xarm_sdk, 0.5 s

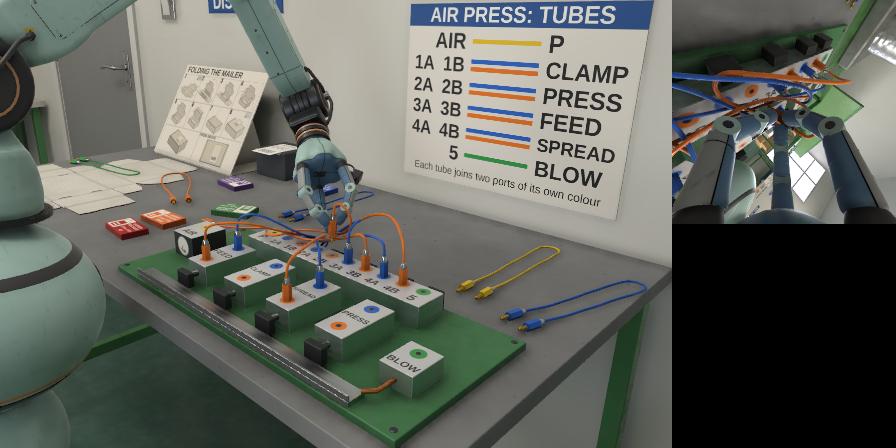R 344 -287 100, -54 -59 -60, -38 -46 80, 9, tips 0 -18 147, 10 1 145, -10 1 145. Base. Camera -382 -778 406, 78 52 -34, 55 -83 0
arm.set_servo_cartesian([344.4, -286.5, 100.3, 127.0, 1.2, -41.3])
arm.set_gripper_position(53)
arm.move_thumb(0.0, -17.6, 146.9)
arm.move_index(10.1, 1.0, 144.5)
arm.move_middle(-9.6, 0.8, 144.9)
base.move(0.0, 0.0, 0.0)

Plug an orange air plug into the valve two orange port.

arm.set_servo_cartesian([343.7, -286.7, 91.9, 127.2, 1.2, -41.2])
arm.set_gripper_position(0)
arm.move_thumb(0.0, -17.5, 146.9)
arm.move_index(-4.2, -1.2, 136.6)
arm.move_middle(3.8, -0.5, 138.2)
base.move(-0.1, -0.1, 0.0)
